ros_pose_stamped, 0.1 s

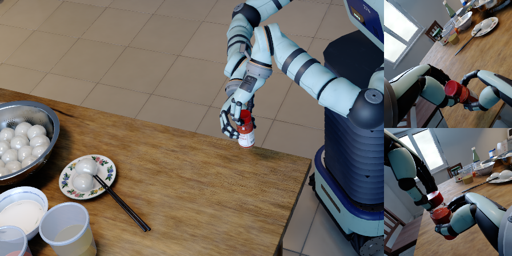R 601 167 115, -13 93 -34, 99 14 0, 36, tips 13 14 105, 18 62 105, 3 63 105. L 599 173 170, 3 0 -100, -86 -50 -3, 31, tips 12 -17 104, 18 -62 105, 3 -60 105. Camera 965 1173 1188, -16 -70 -70, -93 35 -14
right_pose: {position: {x: 0.6013, y: 0.1670, z: 0.1154}, orientation: {x: -0.536, y: -0.618, z: -0.377, w: 0.434}}
right_gripper: {position: 0.0362}
right_thumb: {thumb_x: 0.0134, thumb_y: 0.0138, thumb_z: 0.1046}
right_index: {index_x: 0.0175, index_y: 0.0623, index_z: 0.1055}
right_middle: {middle_x: 0.0032, middle_y: 0.0629, middle_z: 0.1054}
left_pose: {position: {x: 0.5991, y: 0.1727, z: 0.1703}, orientation: {x: -0.867, y: 0.498, z: -0.015, w: 0.007}}
left_gripper: {position: 0.0314}
left_thumb: {thumb_x: 0.0125, thumb_y: -0.0170, thumb_z: 0.1043}
left_index: {index_x: 0.0176, index_y: -0.0617, index_z: 0.1051}
left_middle: {middle_x: 0.0031, middle_y: -0.0603, middle_z: 0.1050}

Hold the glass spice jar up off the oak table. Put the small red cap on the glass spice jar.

right_pose: {position: {x: 0.6015, y: 0.1670, z: 0.1158}, orientation: {x: -0.536, y: -0.618, z: -0.377, w: 0.434}}
right_gripper: {position: 0.0213}
right_thumb: {thumb_x: 0.0151, thumb_y: 0.0365, thumb_z: 0.0995}
right_index: {index_x: 0.0172, index_y: 0.0478, index_z: 0.1023}
right_middle: {middle_x: 0.0035, middle_y: 0.0547, middle_z: 0.1033}
left_pose: {position: {x: 0.5982, y: 0.1727, z: 0.1664}, orientation: {x: -0.867, y: 0.498, z: -0.009, w: 0.002}}
left_gripper: {position: 0.0165}
left_thumb: {thumb_x: 0.0148, thumb_y: -0.0382, thumb_z: 0.0985}
left_index: {index_x: 0.0170, index_y: -0.0470, index_z: 0.1013}
left_middle: {middle_x: 0.0036, middle_y: -0.0529, middle_z: 0.1029}
